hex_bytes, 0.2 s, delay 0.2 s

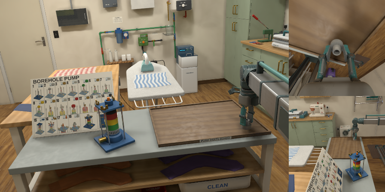R 427 538 1028, 0 100 0, 85 0 53, 37. Camera 581, -3 35 94, 100 8 0

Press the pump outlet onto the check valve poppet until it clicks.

800800800800800800D35
